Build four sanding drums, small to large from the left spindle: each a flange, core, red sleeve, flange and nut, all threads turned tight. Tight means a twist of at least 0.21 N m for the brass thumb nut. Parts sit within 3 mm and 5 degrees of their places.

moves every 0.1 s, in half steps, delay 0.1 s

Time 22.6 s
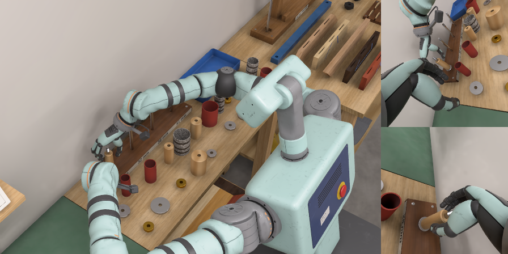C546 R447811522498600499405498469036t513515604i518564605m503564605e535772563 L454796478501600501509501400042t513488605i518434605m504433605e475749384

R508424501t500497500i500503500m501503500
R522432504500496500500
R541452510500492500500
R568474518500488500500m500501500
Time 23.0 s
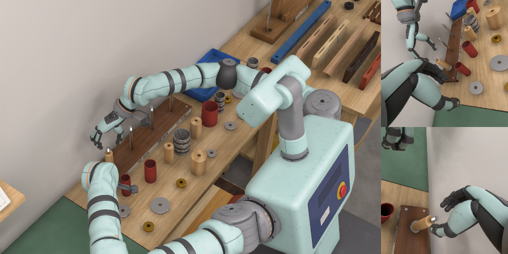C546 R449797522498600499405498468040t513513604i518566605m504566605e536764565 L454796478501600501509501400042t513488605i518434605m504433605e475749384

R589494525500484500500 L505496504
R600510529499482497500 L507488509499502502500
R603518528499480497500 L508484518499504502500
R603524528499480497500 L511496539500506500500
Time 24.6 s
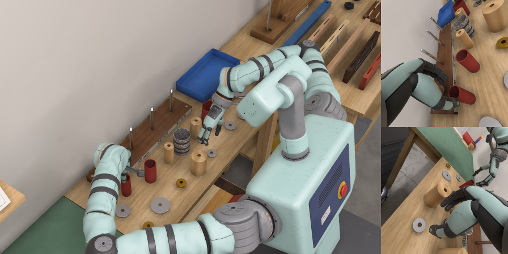C546 R525817545499600500432499427042t513512604i518567605m504567605e603775600 L461812506500600500492500400042t513488605i518434605m504433605e460764409

R504542500
R503522499
hold
hold
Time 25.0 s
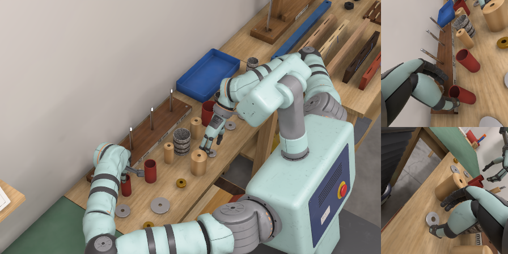C546 R527827545500600500433500426042t513512604i518567605m504567605e605780599 L460812506500600500492500400042t513488605i517434605m504433605e460764409

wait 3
R501498498
R499498497
hold
hold
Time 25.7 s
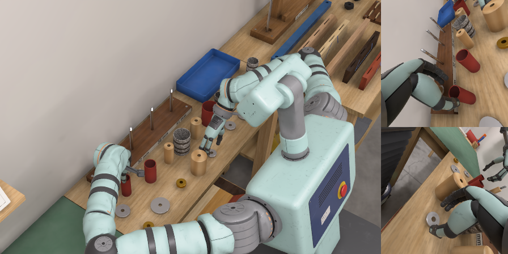C546 R526827545500600500433500426042t513512604i518567605m504567605e604780599 L460812506500600500492500400042t513488605i518434605m504433605e460764409

hold
L501510498
L501526498
L501532498
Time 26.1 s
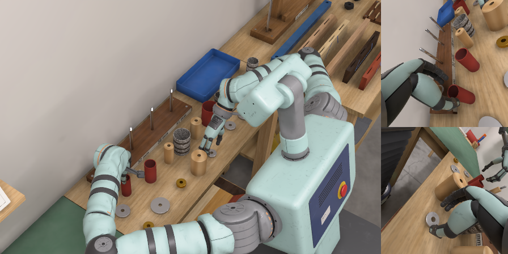C546 R526827545500600500433500426042t513512604i518567605m504567605e604780599 L460814506500600500492500400042t513488605i518434605m504433605e460765409

L501530498t500497500i500503500m500503500
L501520498t500492500i500508500m500508500
L501508496t500494500i500507500m500507500
L503500499t500494500i500503500m500501500
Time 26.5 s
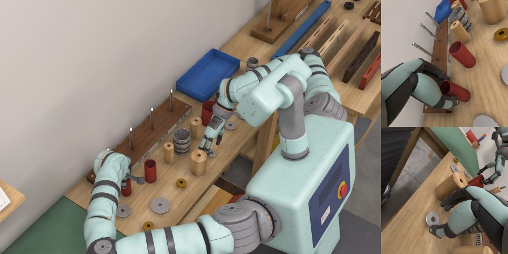C546 R526827545500600500433500426042t513512604i518567605m504567605e604780599 L460820505500600500492500400033t513484605i517439605m504438605e460768410

Lt500499500i500501500m500501500
Lt500496500i500505500m500505500
Lt500496500i500505500m500505500
Lt500499500i501500500m500505500
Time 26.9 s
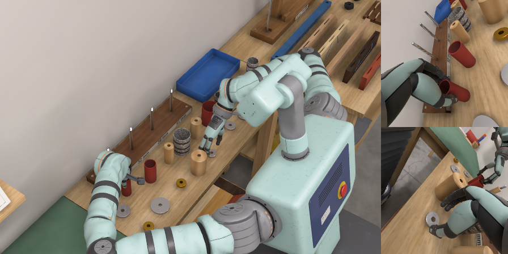C546 R526827545500600500433500426042t513512604i518567605m504567605e604780599 L460820505500600500492500400026t513481605i518442606m504442605e460769410

L501494498t500494498i500503499m500500499
L500478500500502500500t501487497i500507498m500502499
L499456504t501484496i499509498
L490432513500506500500t501486497m500504499
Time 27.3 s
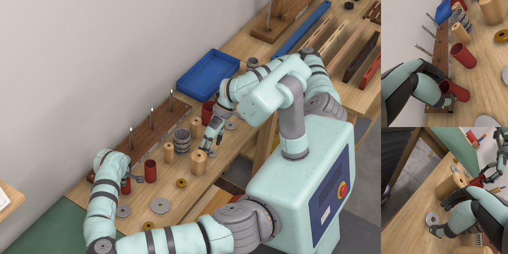C546 R526827545500600500433500426042t513512604i518567605m504567605e604780599 L460817506500600500491500400024t513479604i518442605m504442605e460768410

L484410524500510500500t501486496i499510497m500505498
L479400532500514500500i500511497m500506498
L473400537500516500500t502486496
L472400538500518500500t502485496
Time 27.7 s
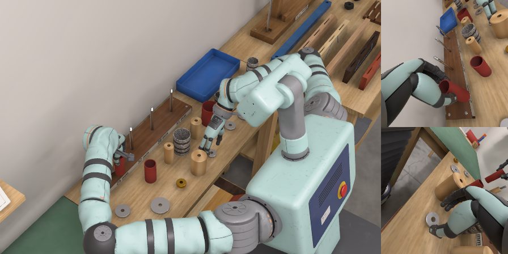C546 R526827545500600500433500426042t513512604i518567605m504567605e604780599 L455798511500600500483500401023t512478604i518443605m503442605e459761415

L472406538502518501500t502484496i499511497
L475420537501516503500
L477440532499514502500
L482478523500510500500
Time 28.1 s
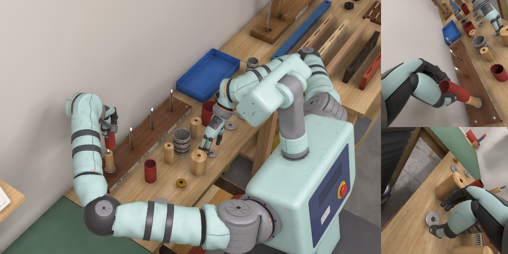C546 R526827545500600500433500426042t513512604i518567605m504567605e604780599 L449780520500600500470500405023t513478604i518443605m503443605e458755429

L490512515502506501500
L495534507
L498538499
L501524496
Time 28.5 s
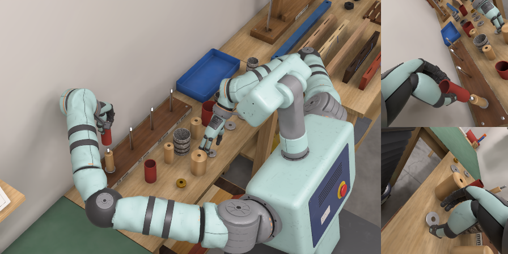C546 R526827545500600500433500426042t513512604i518567605m504567605e604780599 L446783523500600500466500406023t513478604i518443605m503443605e458756435

hold
hold
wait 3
L501498496
hold
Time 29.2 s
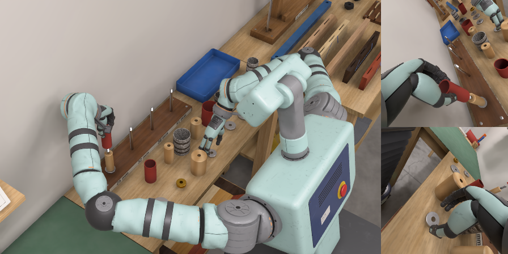C546 R526827545500600500433500426042t513512604i518567605m504567605e604780599 L446785523500600500466500406023t513478604i518443605m503443605e458758434

L501496498
L501496498
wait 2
L501504498499500497500
L503514499
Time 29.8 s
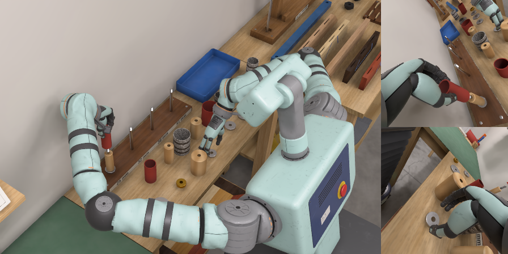C546 R526827545500600500433500426042t513512604i518567605m504567605e604780599 L446785523500600500466500406023t513478604i518443605m503443605e458758434

L503524499
L501530498e499514502
L501528496e499512497
L501524496
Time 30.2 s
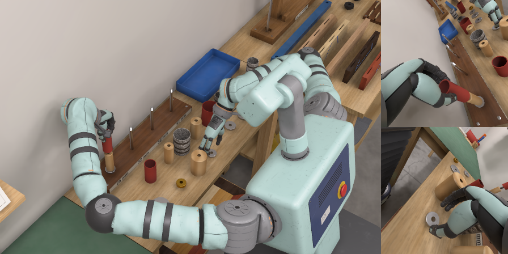C546 R526827545500600500433500426042t513512604i518567605m504567605e604780599 L446791523501600500466500406023t513478604i518443605m503443605e458760434

L503528499
L503534499
L503544499
L501550498
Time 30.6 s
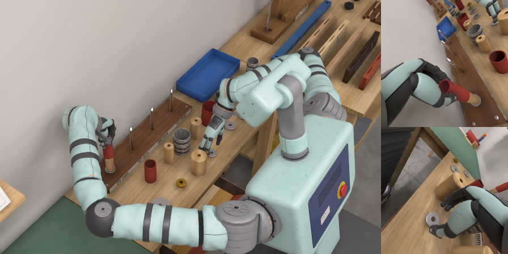C546 R526827545500600500433500426042t513512604i518567605m504567605e604780599 L446798523501600500466500406023t513478604i518443605m503443605e458764433

L501548498
L501542498t501488497i499509498m501504499
L501532498t500496499i500503499m500501499
L503522499t500501500i500499500m500499500
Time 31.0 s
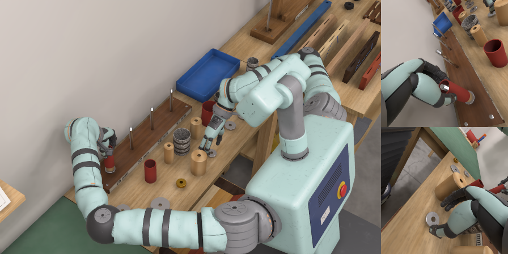C546 R526827545500600500433500426042t513512604i518567605m504567605e604780599 L446809523501600500466500406023t513478604i518443605m503443605e458770432

Lt500501500i500499500m500499500
Lt500501500i500498500m500498500
Lt500502500i500498500m500497500
Lt500506500i500494500m500494500
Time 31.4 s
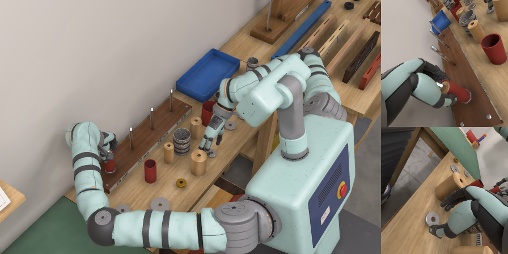C546 R526827545500600500433500426042t513512604i518567605m504567605e604780599 L446812523501600500466500406027t512481605i518441605m503441605e458772432

Lt500507500i500493500m500493500
Li500495500m500495500
hold
R501500498 L501494496
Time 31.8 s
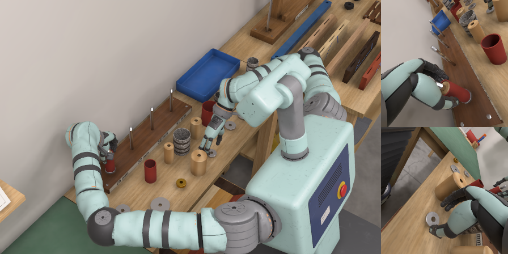C546 R526827545500600500433500426042t513512604i518567605m504567605e604780599 L446812523501600500466500406040t512487605i518434605m503434605e458772432

R501510498500498500500 L501480496
R500520500 L503464499
R502526501 L503446499
R503526499t500503500i500497500m500497500 L501434496
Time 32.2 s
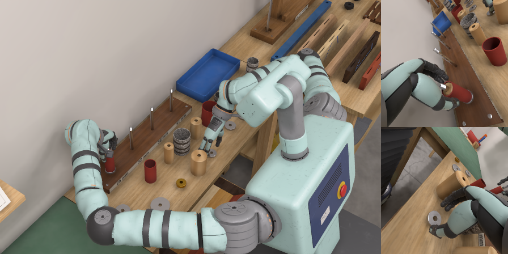C546 R526830545500600500433500426042t513512604i518567605m504567605e604782599 L446809523501600500466500406041t512488604i518434605m503433605e458770432

R503516497t500509500i500492500m500491500 L504440484501496498500
R501506498t500503500i500496500m500496500 L506452468500492500500
Rt500505500i500496500m500499500 L512464442500484500500e500472440
R502506501t501509499i500493499m500498499 L514474422500478500500e507470412
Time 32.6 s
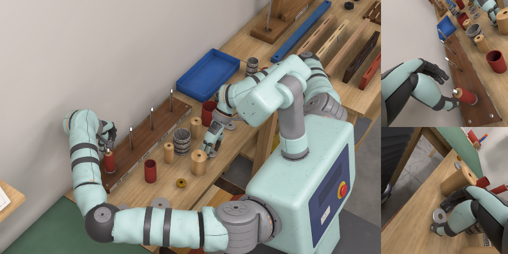C546 R526833545500600500433499426033t513517604i518564606m504562605e604784598 L447797519501600500469500405042t512488604i518434605m503433605e458763429

Ri500492499 L516482410500476500500
L516486405500474500500
Rt500507499i500493499m500497500 L517490403498474499500
L516492405498474499500
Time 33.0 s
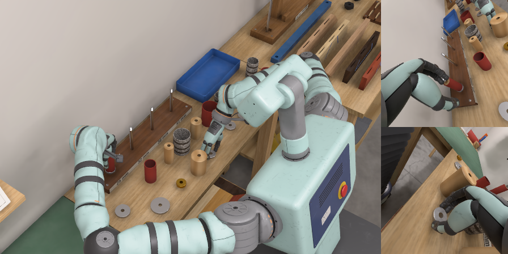C546 R526833545500600500433500426029t513520604i518562605m504561605e604784598 L450792501500600501487501401042t512488604i518434605m503433605e461757407

L517498412498476499500
R504502501t500508498i499493499m500496499 L516506422498478499500
R504488501 L510514448498486499500
R502468501 L505518472498492499500
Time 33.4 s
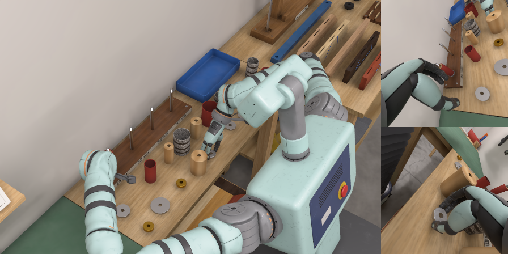C546 R526833545500600500433500426027t513521604i518561605m503561605e604784598 L454793480500600500507500400042t512488604i518434605m503433605e473749385

R498440499 L503512488
R495422496
R478418491500504500500 L503498497
R456426487500508500500
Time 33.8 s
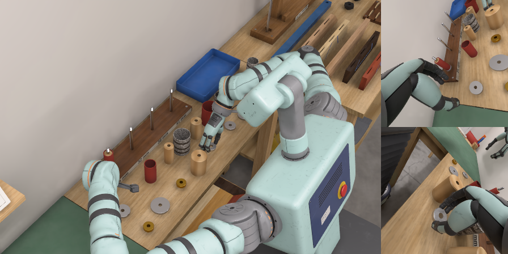C546 R525822545500600500433500426027t513520604i517560605m503560605e603778599 L454796478500600500509500400042t512488604i518434605m503433605e474749384

R434440482500510500500
R416452478499512502500
R409464475499512502500
R407472474500512500500
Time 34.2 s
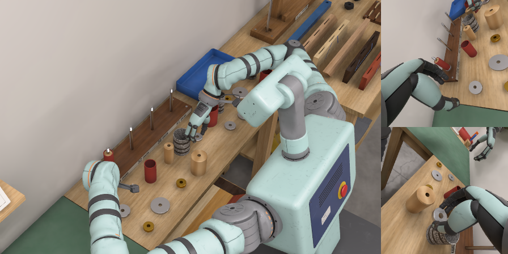C546 R511809541500600500428500431027t513520604i517560605m503560605e587773599 L455796478500600499509499400042t512488604i518434605m503433605e474749384

R405476473499514502500
R405478473499514502500
R405478473501514503500
R405478473501516503500
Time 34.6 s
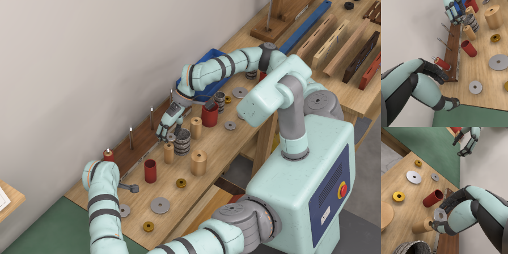C546 R490804535501600499422500438027t513520604i517560605m503560605e567771592 L455796478500600499509499400042t512488604i518434605m503433605e474749384

R404478475501516503500
R404478475499514502500
R404478475499514502500
R406480476501514503500
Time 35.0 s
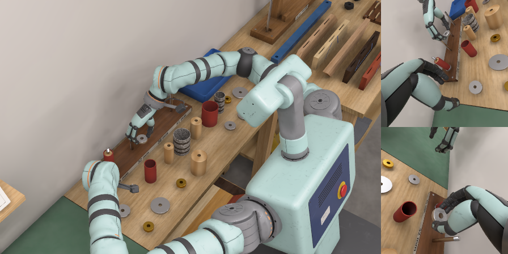C546 R469799529501600499415501447027t513520604i517560605m503560605e549768580 L454796478500600499509499400042t512488604i518434605m503433605e474749384

R414486479500512504500
R426492481500512504500
R451506487
R474516494501504503500
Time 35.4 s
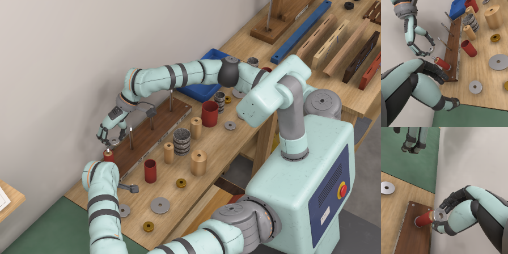C546 R450796523501600499411501455027t513520604i517560605m503560605e536764564 L454796478500600499509499400042t512488604i518434605m503433605e474749384

R491510501
hold
hold
R503498499
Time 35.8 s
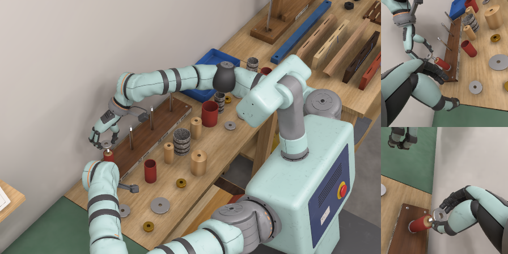C546 R446799523500600500410500457027t513520604i517560605m503560605e534765561 L455796478500600499509499400042t512488604i518434605m503433605e474749384

hold
hold
hold
R506496502 L504496501
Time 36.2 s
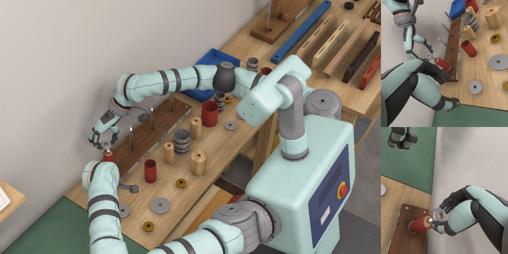C546 R446799522500600500410500457027t513520604i517560605m503560605e534765561 L454796478500600499509499400042t512488604i518434605m503433605e474749384

R507496503 L503496503
hold
hold
hold
R504502500 L504496500
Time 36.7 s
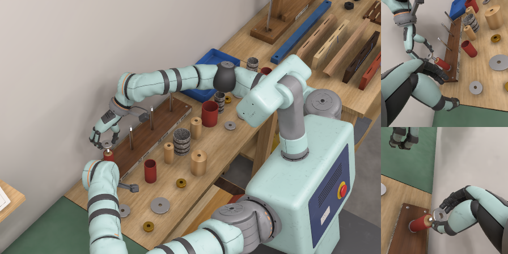C546 R446799523500600500410500457027t513520604i517560605m503560605e534765561 L454796478500600499509499400042t512488604i518434605m503433605e474749384

R506506500501500503500
R506508500
R504510500
R503512499
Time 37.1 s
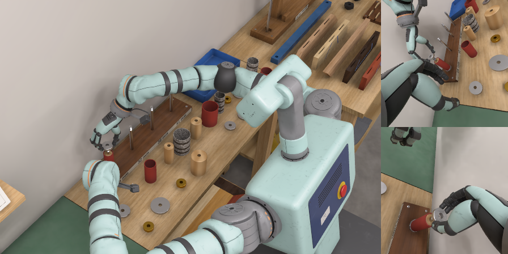C546 R447801523499600500410499457027t513520604i517560605m503560605e535767562 L455796478500600499509499400042t512488604i518434605m503433605e474749384

R503516499
R504516500
R504516501t500506499i500496499m500498499
R504514501t500502500i500499500m500499500
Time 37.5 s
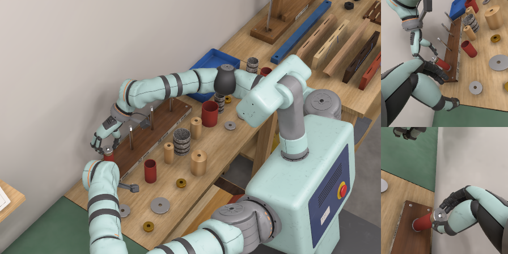C546 R446805523499600500410499456027t513520604i517560605m503560605e535769562 L455796478500600499509499400042t512488604i518434605m503433605e474749384

R504508500t500499500i500501500m500501500
Rt500499500i500501500m500502500
Rt500498500i500502500m500502500
Rt500498500i500503500m500503500
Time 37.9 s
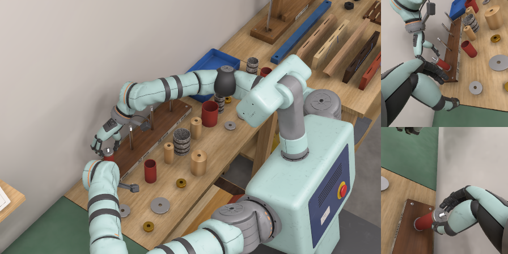C546 R447807523499600500410499456030t512519604i518562605m503562605e535770562 L455796478500600499509499400042t512488604i518434605m503433605e474749384

Rt500494500i500505500m500505500
hold
Rt500495500
R504492501 L504496501
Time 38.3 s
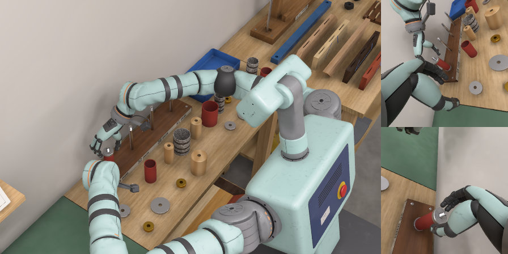C546 R447807523499600500410499457040t512514604i518566605m503566605e535770562 L455796478500600499509499400042t512488604i518434605m503433605e474749384

R504476501 L510488506500496500500
R504460501t500497500i500502500m500502500 L517482511500492500500
R514454508500502500500t500496500i500504500m500504500 L526490517502488501500
R528458515500504500500 L531502519502486501500
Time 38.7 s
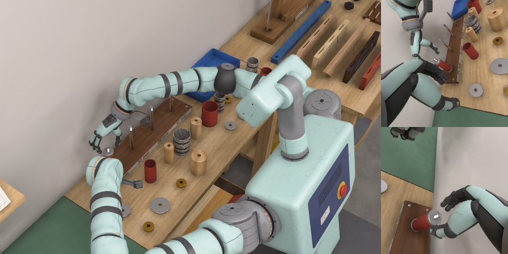C546 R447802523499600500410499457044t512511604i518568605m503568605e535768562 L457794480500600500513500401042t512488604i518434605m503433605e474749385

R555472530500506500500 L532508521500484500500
R577488545500510500500 L534510524500484500500
R589502557498512499500 L535512525500484500500
R595510559498510499500 L537516525500482500500
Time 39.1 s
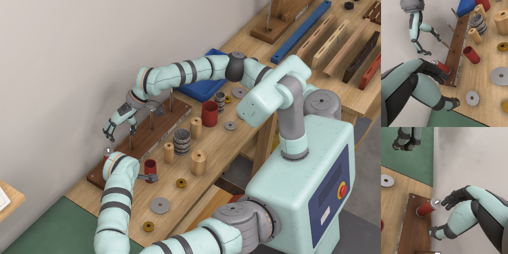C546 R459797531498600501407499462049t512508604i518570605m503571605e543766574 L463796485500600500525500403042t512488604i518434605m503433605e472750388

R598514558501510498500 L537518525500482500500
R596514557501512498500 L537518525500482500500
R595512559499512497500 L537518525500482500500
R597512560499512497500 L537520525500480500500
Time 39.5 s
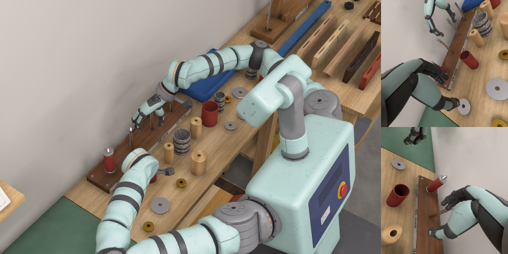C546 R479800544498600500404498471049t512508604i518570605m503571605e561767589 L471801490500600500538500408042t512488604i518434605m503433605e467753394

R597514560499512497500 L539520526500480500500
R596514557499510497500 L537518525500482500500
R596514557501510498500 L538518524500482500500
R595512559501512498500 L538518524502482501500e484512567
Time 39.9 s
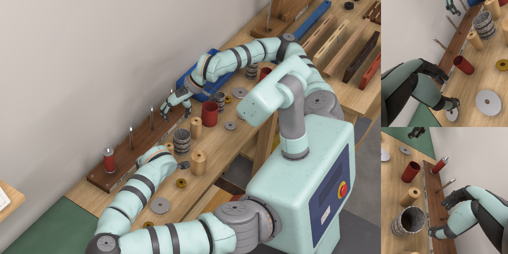C546 R500804558499600500402499479050t512508604i518570605m503571605e584766598 L478806496500600500551500414042t512488604i518434605m503433605e462757406

R595512559499512497500e611470503 L537518525502482501500
R596514557499512497500 L535518525500482500500
R595514559501512498500 L536518523500480500500
R596512557500512500500 L538518524500480500500
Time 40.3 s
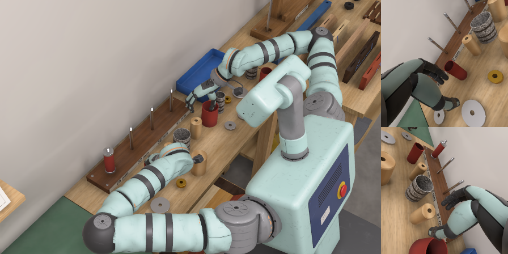C546 R520807571499600500401499488050t512508604i518570605m503571605e609760600 L486811502500600500562500422042t512488604i518434605m503433605e458760420

R594512556500512500500 L538520524500482500500
R594512556501512498500 L536520523500482500500
R594512556501510498500 L532522521500482500500
R588512554501510498500 L531524521502484501500
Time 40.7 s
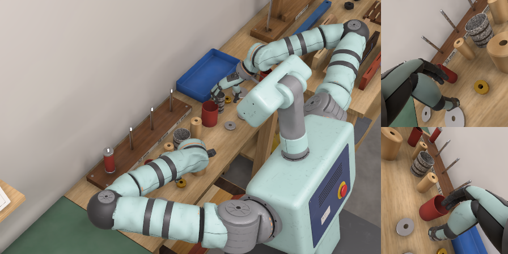C546 R540810584499600500400499497050t512508604i518570605m503571605e632746591 L494816508500600500573500432042t512488604i518434605m503433605e458762437

R571512543501510498500 L531524519502484501500
R554512532501508498500 L529524518500484500500
R547512527501506498500 L524528516500488500500
R545514527500504500500 L517530511500492500500
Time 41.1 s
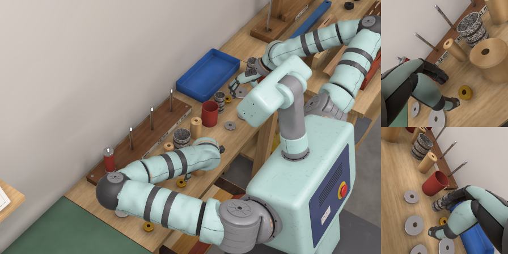C546 R555814594499600501400499504050t512508604i518570605m503571605e641735581 L500822513499600500581501441042t512488604i518434605m503433605e461763452

R551532529500506500500 L510520502
R557548531501506498500
R541550522501504498500
R520542510 L501496498
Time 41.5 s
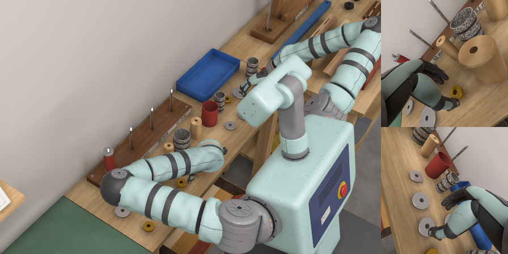C546 R566824601499600500400499508050t512508604i518570605m503571605e643735579 L502826514499600500582501443042t512488604i518434605m503433605e463766457

R507522503
hold
hold
hold
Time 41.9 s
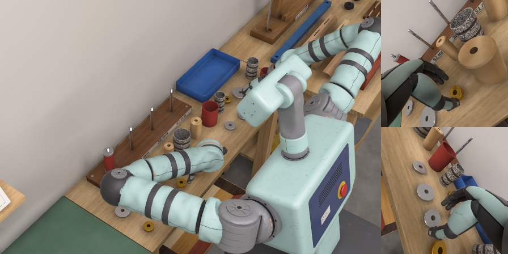C546 R567827602500600500400500508050t512508604i518570605m503571605e643737580 L502826514499600500582500443042t512488604i518434605m503433605e463766457

hold
hold
R497498497 L499498497
hold
L500498496
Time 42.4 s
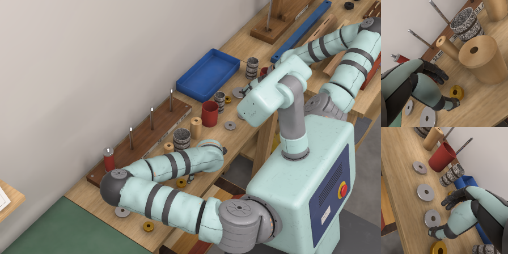C546 R566827602500600500400500508050t512508604i518570605m503571605e642737581 L502826514499600500582500443042t512488604i518434605m503433605e463766457

hold
hold
hold
L501508498501498498500
L501518498
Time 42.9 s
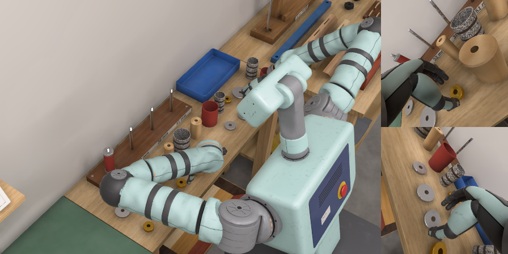C546 R566827602500600500400500508050t512508604i518570605m503571605e642737581 L502826514499600500582500443042t512488604i518434605m503433605e463766456

L501522498
L501522496t500496500i500503500m500503500
L501516496t500494500i500508500m500508500
L499508497m500510500
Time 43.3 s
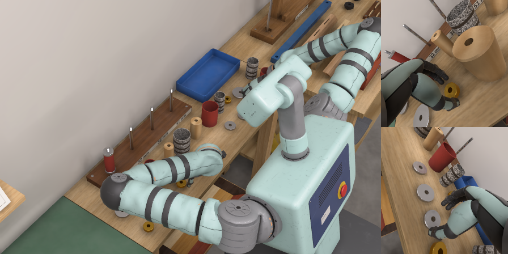C546 R566827602500600500400500508050t512508604i518570605m503571605e642737581 L502831514500600500582500443041t512487604i518434605m503434605e463770456

Lt500495500m500505500
Lt500496500i500504500m500504500
Lt500498500i500502500m500501500
Lt501494499i500504499m500502499
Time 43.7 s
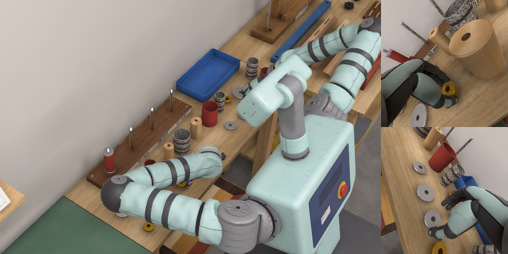C546 R566827602500600500400500508050t512508604i518570605m503571605e642737581 L501832514500600500582500443028t512482605i518441606m503442605e463772456

Lt501489498i499507498m500503499
L501494498t501488497i499508498
L501478498t501487497i499509498m500505499
L499458497i500509498
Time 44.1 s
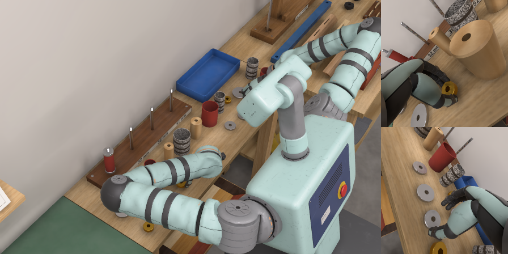C546 R566827602500600500400500508050t512508604i518570605m503571605e642737581 L501831514500600500582500443026t513481604i517442605m503442605e463770456

L487434501500504500500
L473420504500508500500
L464432503500510500500e486474454
L462452502500510500500
